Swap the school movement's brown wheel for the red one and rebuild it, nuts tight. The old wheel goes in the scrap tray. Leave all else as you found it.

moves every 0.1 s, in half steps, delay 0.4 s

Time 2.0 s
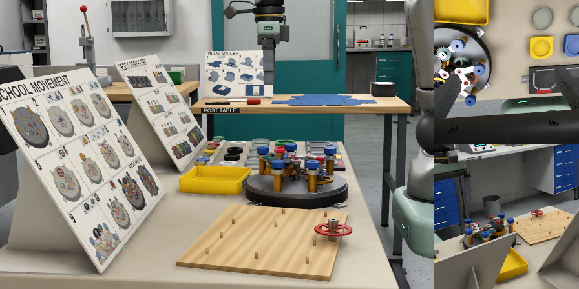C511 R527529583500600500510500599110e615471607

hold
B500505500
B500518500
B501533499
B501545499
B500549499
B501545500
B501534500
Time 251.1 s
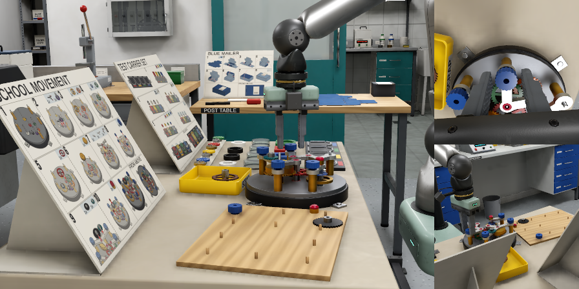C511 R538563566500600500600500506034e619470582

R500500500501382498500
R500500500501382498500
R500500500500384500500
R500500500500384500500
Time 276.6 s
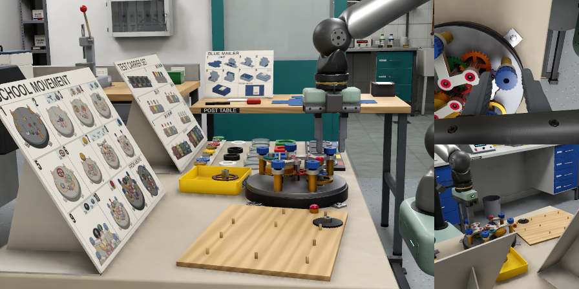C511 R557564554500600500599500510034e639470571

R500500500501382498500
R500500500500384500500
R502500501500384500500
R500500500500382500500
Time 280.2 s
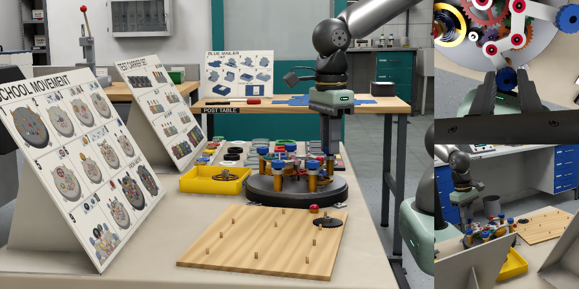C511 R557564555500600500469500595023e637469578

R500500500500590500500
R500500500500592500500
R500500500500590500500
R500500500500590500500
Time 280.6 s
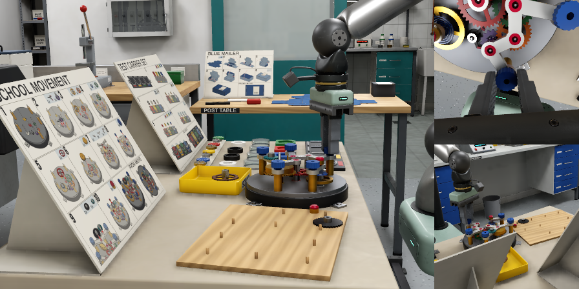C511 R557564555500600500474500597023e637469577

R500498500500592500500
R500498500500588500500
R500500500500566500500
R500500500500542500500
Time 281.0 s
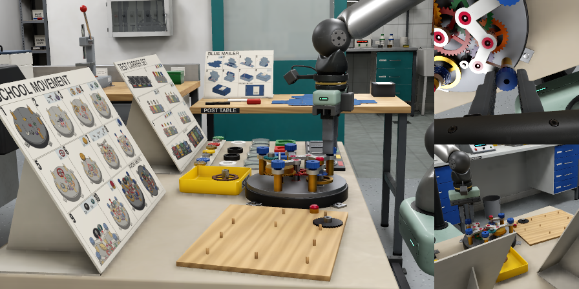C511 R557564555500600500548500588023e637470575

R500500500500532500500
R500500500500496500500
hold
hold
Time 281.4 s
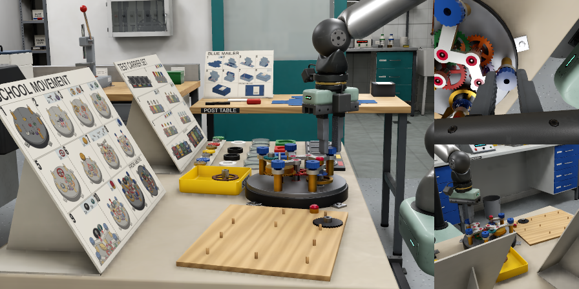C511 R557564555500600500588500548022e638470573

hold
hold
R500500500500540500500
R500500500500584500500
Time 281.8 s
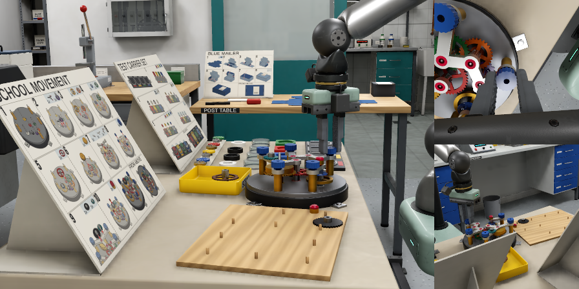C511 R557564555500600500592500539022e638470573

R500500500500602500500
R500500500500604500500
R500500500500604500500
R500500500500596500509e507506472
R500500500500560500500
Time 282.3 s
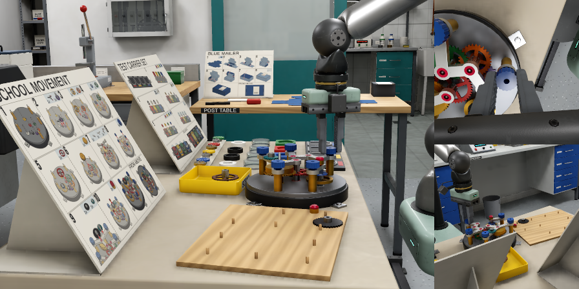C511 R557564555500600500598500520022e638470572

hold
hold
R500500500500500500500
hold
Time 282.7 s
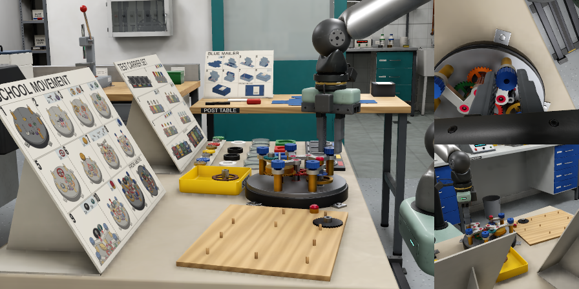C511 R557564555500600500580500440031e639471568

hold
R500486500502498501500
R499472502502490501500
R494472504500456500500
R484480510500422500500
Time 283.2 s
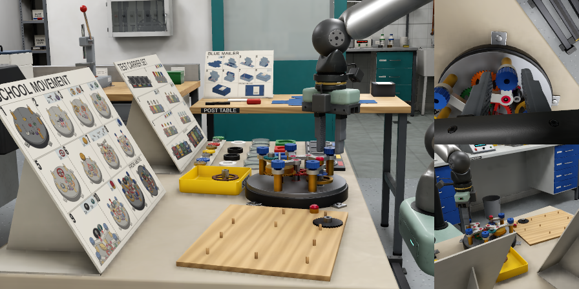C511 R557564555500600499574500432033e640471567

R471486517500408500500
R464490522501404498500
R455494526501402498500
R452498527500404500500
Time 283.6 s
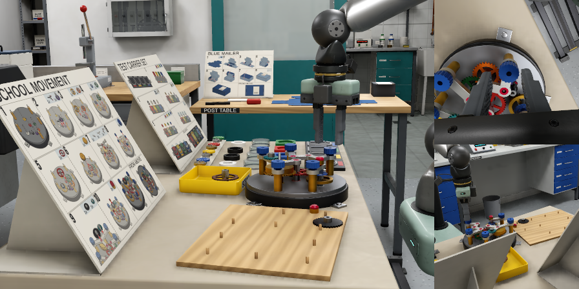C511 R556559555500600500588500452033e641471567

R454502528500404500500
R458506526500404500500
R465510520500404500500
R475516514500410500500
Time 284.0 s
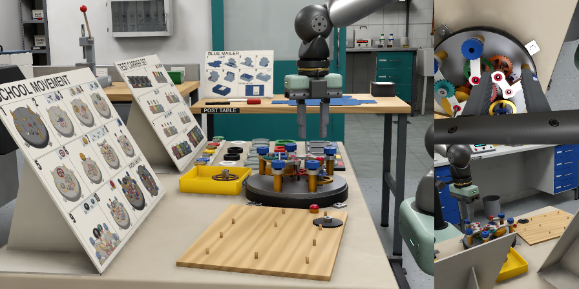C511 R547557560500600500597500523033e633469575

R487520507500436500500
R496524503500468500500
R500520500500488500500
R500514500500496500466
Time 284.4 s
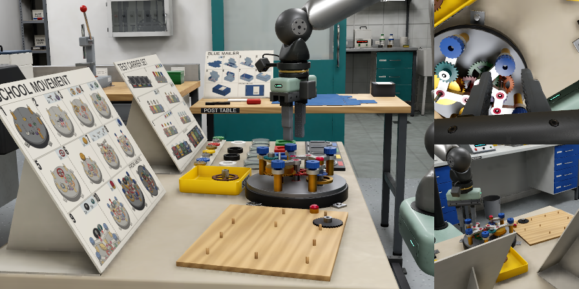C511 R538558565500600500557500582033e623469582

hold
hold
hold
hold
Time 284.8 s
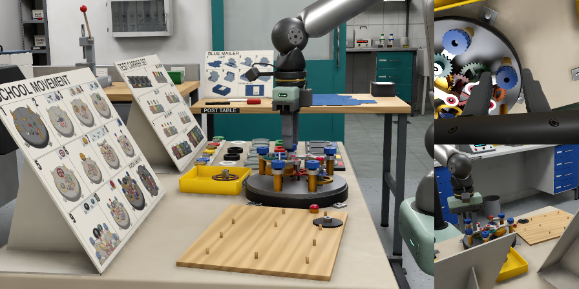C511 R537563566501600500536500593033e619470584

hold
R500500500500540500500
R500500500500578500500
R500500500500590500500
R500500500500474500500
hold
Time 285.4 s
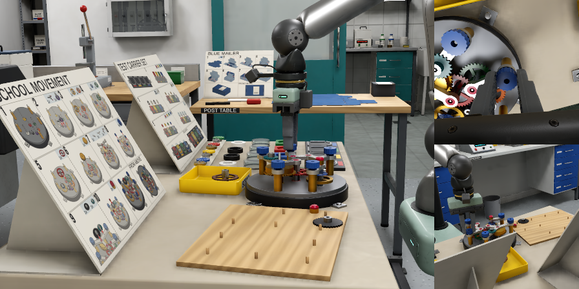C511 R537563566500600500540500592023e619470584

hold
hold
hold
R500500500500502500512
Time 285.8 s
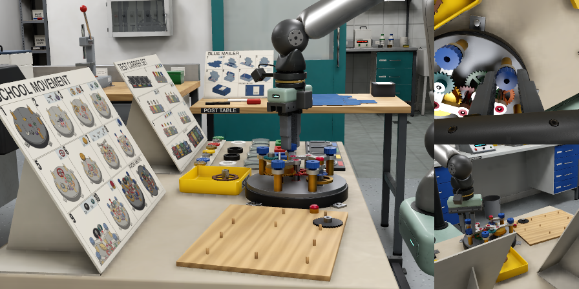C511 R537563566500600500554500584023e619470584

hold
hold
hold
R500494500500498500500
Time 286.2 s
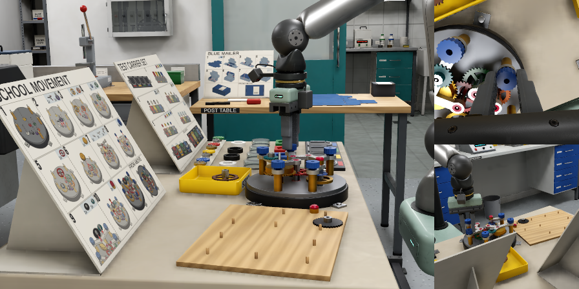C511 R537563566500600500551500586023e619470584

R501480498
R500470487500494500494
R504472462500488500500
R506480436500484500500
R508486410500484500500
